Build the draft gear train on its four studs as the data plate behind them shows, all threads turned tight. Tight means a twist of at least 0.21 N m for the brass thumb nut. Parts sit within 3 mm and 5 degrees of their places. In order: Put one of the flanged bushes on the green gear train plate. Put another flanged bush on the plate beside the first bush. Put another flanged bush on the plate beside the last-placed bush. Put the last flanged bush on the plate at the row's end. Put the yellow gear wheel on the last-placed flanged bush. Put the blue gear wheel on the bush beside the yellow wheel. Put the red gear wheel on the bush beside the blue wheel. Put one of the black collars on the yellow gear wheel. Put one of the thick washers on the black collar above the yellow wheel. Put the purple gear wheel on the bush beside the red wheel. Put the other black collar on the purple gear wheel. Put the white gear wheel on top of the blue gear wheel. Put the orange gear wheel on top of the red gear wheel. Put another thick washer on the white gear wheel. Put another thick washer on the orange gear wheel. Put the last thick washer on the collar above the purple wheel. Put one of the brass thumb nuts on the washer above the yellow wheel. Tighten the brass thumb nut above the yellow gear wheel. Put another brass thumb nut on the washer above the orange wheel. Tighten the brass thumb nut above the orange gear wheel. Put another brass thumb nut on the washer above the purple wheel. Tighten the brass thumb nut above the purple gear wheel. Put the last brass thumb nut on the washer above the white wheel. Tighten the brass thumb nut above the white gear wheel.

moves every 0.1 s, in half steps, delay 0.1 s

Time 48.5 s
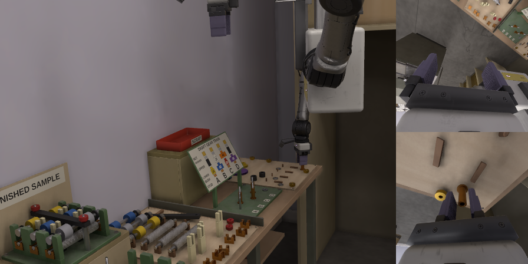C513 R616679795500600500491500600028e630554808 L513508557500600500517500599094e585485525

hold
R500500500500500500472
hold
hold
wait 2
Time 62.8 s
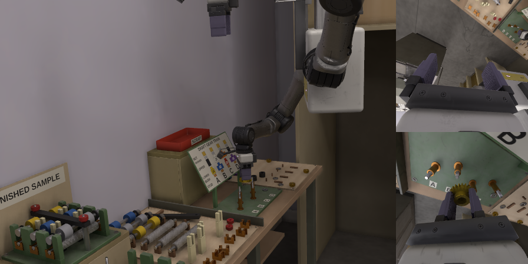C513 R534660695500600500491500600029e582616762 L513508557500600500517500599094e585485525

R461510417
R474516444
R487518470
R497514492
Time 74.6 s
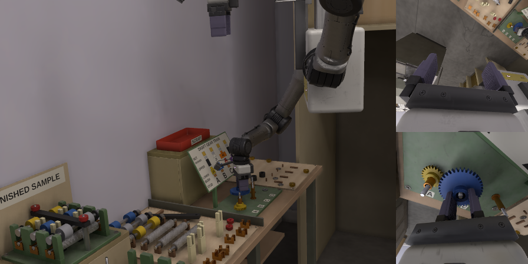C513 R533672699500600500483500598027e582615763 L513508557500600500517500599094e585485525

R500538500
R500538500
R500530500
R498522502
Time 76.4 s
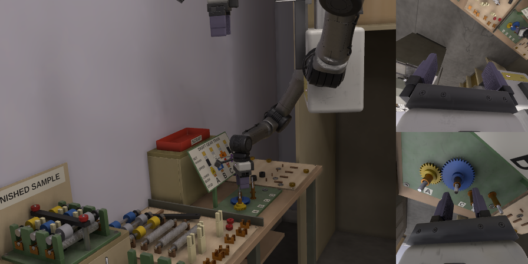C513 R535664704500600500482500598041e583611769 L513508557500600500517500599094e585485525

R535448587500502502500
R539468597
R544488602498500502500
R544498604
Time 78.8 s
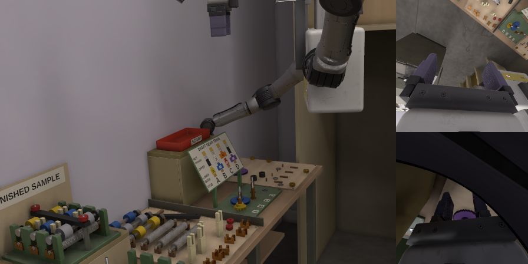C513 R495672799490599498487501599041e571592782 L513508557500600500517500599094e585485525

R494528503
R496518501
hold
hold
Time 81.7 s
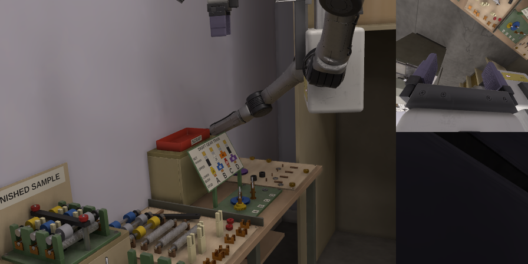C513 R493680799490599499487500599029e567595777 L513508557500600500517500599094e585485525

R539420491e581464579
R559424480e591458580
R578436468
R596456459
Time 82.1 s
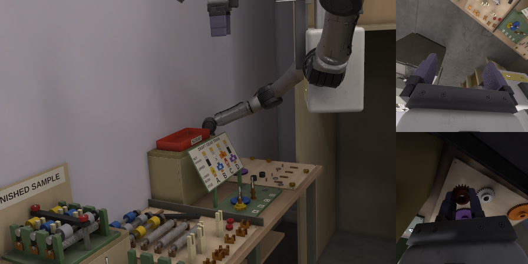C513 R502665797489599499487499599029e585587792 L513508557500600500517500599094e585485525

R604470456498502500500
R605482451
R605490449498502498500
R602494442
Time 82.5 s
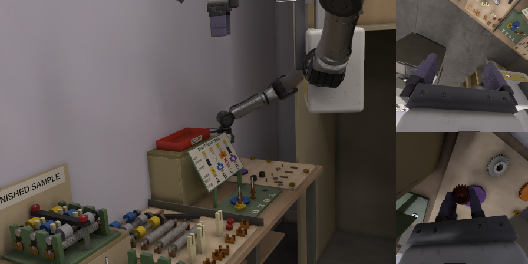C513 R523659788489599499488499599029e603579801 L513508557500600500517500598094e585485525

R594496433
R584494420500502500500
R574496412
R558496403
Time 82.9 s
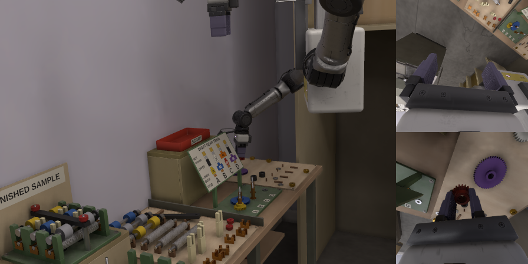C513 R542658774489599499489499599029e613574804 L513508557500600500517500599094e585485525

R545496395
R525494388498502500500e487540482
R513494386
R498494385
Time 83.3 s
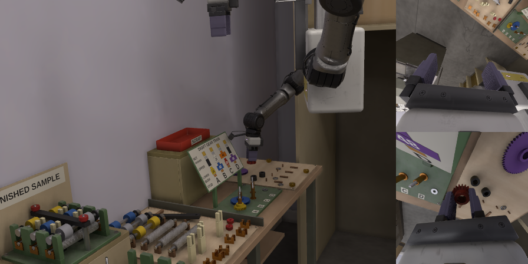C513 R550658752489599499490500599029e612582800 L513508557500600500517500599094e585485525

R492496386
R486498385500502500500
R482500385
R481506390
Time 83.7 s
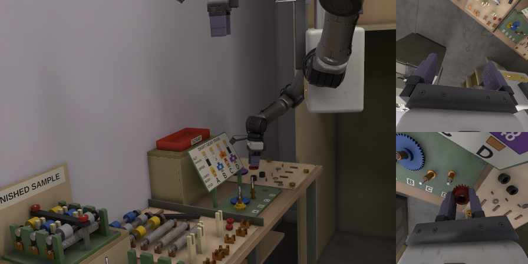C513 R548657728489599499491500600029e603599789 L513508557500600500517500599094e585485525

R482512398
R485520425
R488528455
R495522485e489510484
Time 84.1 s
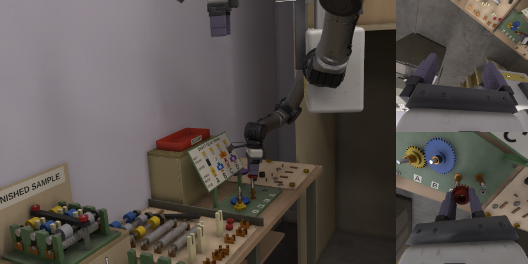C513 R545660710489599499491500600029e596610776 L513508557500600500517500599094e585485525

R499510496
hold
hold
R500520500
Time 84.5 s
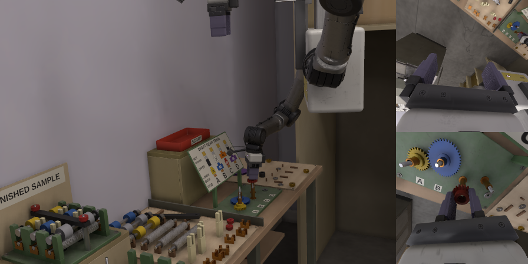C513 R544662709489599499491500600029e595610776 L513508557500600500517500599094e585485525

R500538502
R502542500
R500532500
R500534500
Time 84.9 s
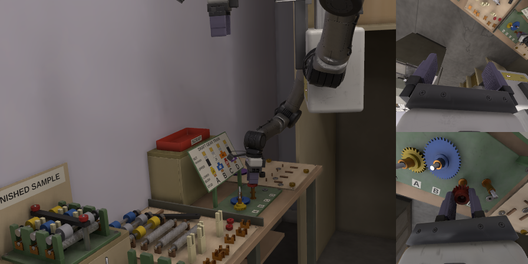C513 R544669709489599499491500600029e597612774 L513508557500600500517500599094e585485525

R500540502
R502542500
R500538500
R500530500
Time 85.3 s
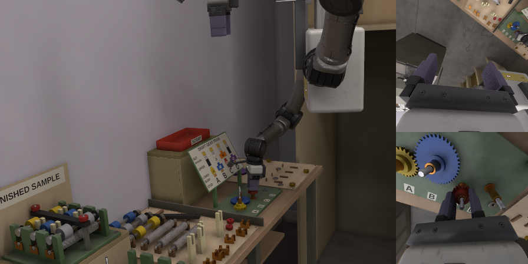C513 R545677709489599499491500600029e598614772 L513508557500600500517500599094e585485525

R500524500500500500513
R500512500
R500504500
hold
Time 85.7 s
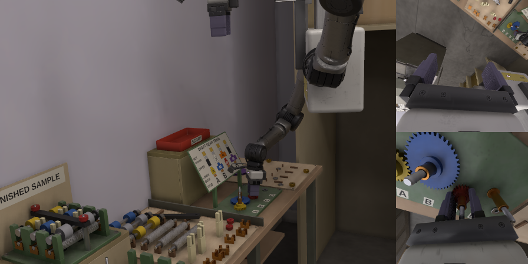C513 R545681709489599499491500600029e598614771 L513508557500600500517500599094e585485525

hold
hold
hold
hold
R502478500
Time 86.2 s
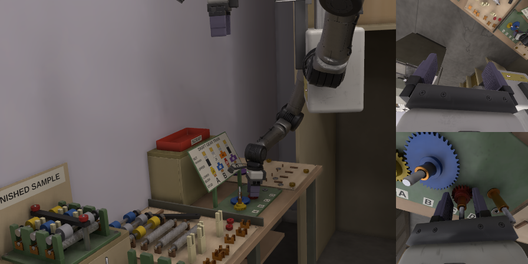C513 R545681709489599499491500600042e598614771 L513508557500600500517500598094e585485525

R505452503
R509424515
R512412532e502460548
R514424558500502498500
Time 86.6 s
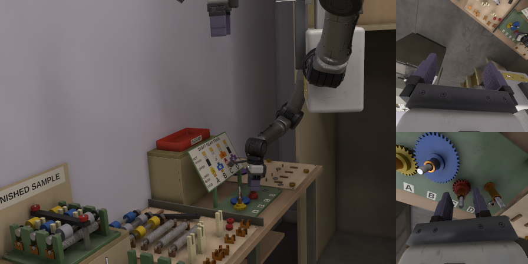C513 R546670710489599499491500600042e599610777 L513508557500600500517500599094e585485525

R515446587501502494500
R516478603501500492500
R513502609501500494500
R511522610501500494500
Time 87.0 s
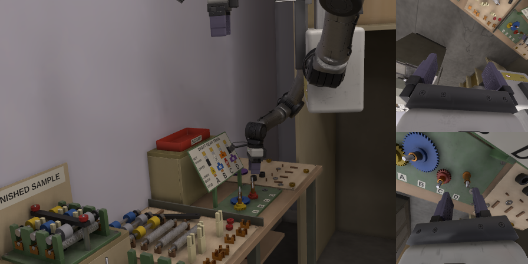C513 R549661728493600499491500600042e605597791 L513508557500600500517500598094e585485525

R509528608501500494500
R508534606501500494500
R508536604501500494500
R509538600501500494500
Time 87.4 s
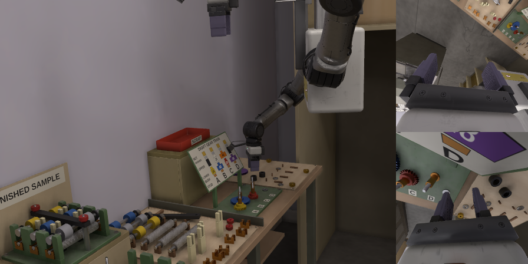C513 R551667750497600500491500600042e610587798 L513508557500600500517500599094e585485525

R508538592
R506534568500500498500
R503528540
R500520514
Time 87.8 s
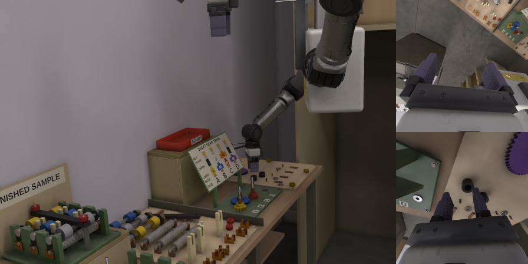C513 R552674767500600500491500600042e612584799 L513508557500600500517500599094e585485525

R500514502
hold
hold
R500500500
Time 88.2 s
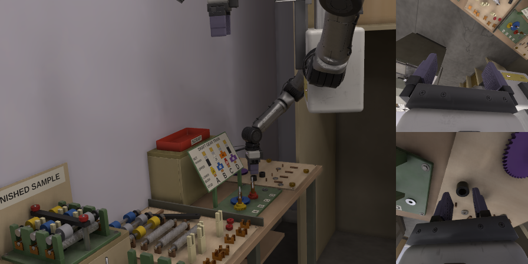C513 R552677768500600500491500600042e612585799 L513508557500600500517500599094e585485525

hold
R500504500
R500520502
R500534502
R500536500
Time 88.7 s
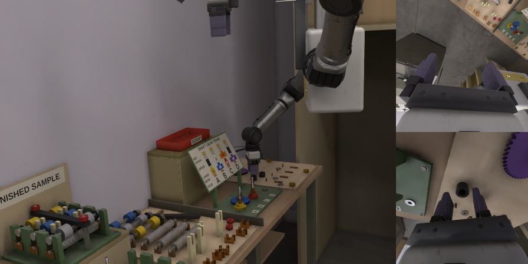C513 R552679768500600500491500600042e612587798 L513508557500600500517500599094e585485525

R500528500
R500514502
hold
hold
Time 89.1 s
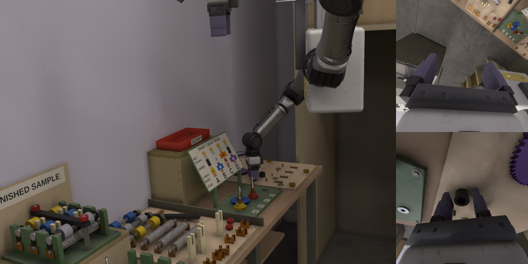C513 R552684768500600500491500600042e611589796 L513508557500600500517500599094e585485525

R500500498500500500460
R500500500500500500460
R500500500500500500460
hold
R500500500500500500462
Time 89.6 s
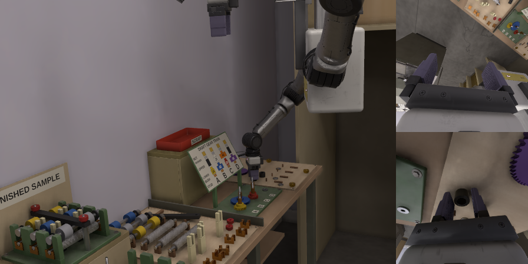C513 R552684768500600500491500600030e611589796 L513508557500600500517500599094e585485525

hold
hold
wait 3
R500478500
R499454496e501468518
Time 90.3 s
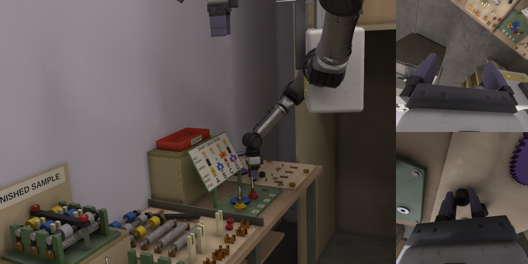C513 R552684768500600500491500600029e611588797 L513508557500600500517500599094e585485525

R498426490
R496412474
R493416448
R493434424
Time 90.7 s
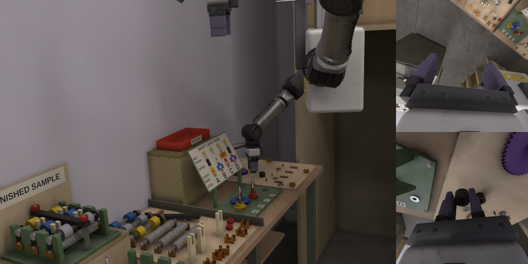C513 R552669764500600500491500600029e612581801 L513508557500600500517500599094e585485525

R489458402
R488478395
R485492391
R481496394
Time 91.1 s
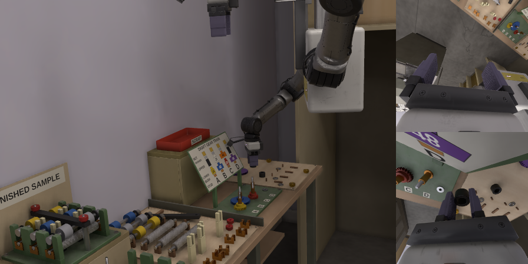C513 R550661745500600500491500600029e606590795 L513508557500600500517500599094e585485525

R478496394
R475496393
R471498393e440560435
R468498396
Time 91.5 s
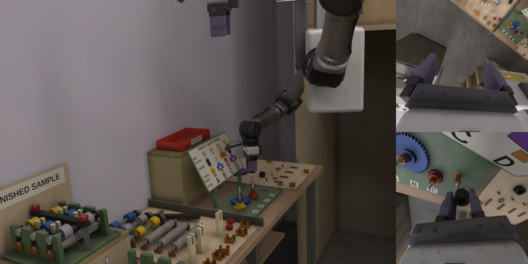C513 R545660723500600500491500600029e595603783 L513508557500600500517500599094e585485525

R462496399
R460496399
R456498400
R455498402
